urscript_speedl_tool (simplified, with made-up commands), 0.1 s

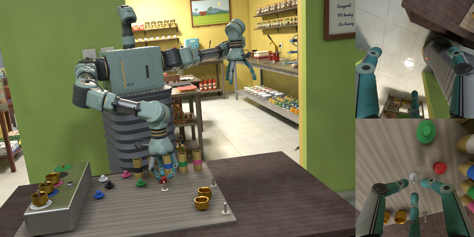R -100 490 1164, 0 100 1, 72 0 70, 31, tips 0 -24 146, 20 11 147, -20 11 147. L 272 224 1635, -1 100 0, -53 0 -85, 142, tips 0 82 147, 71 -41 147, -71 -41 147. Base. Camera 561, -2 23 97, 100 10 0

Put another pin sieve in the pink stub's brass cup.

right: speedl(in_tool([0.000, 0.000, 0.000, 0.00, 0.00, 0.00]), a=5)
right: rq_move(200)
right: set_thumb([0.000, 0.000, 0.000])
right: set_index([0.000, 0.000, 0.000])
right: set_middle([0.000, 0.000, 0.000])
left: speedl(in_tool([0.000, 0.000, 0.000, 0.00, 0.00, 0.00]), a=5)
left: rq_move(0)
left: set_thumb([0.000, 0.000, 0.000])
left: set_index([0.000, 0.000, 0.000])
left: set_middle([0.000, 0.000, 0.000])
set_base([0.000, 0.000, 0.00])
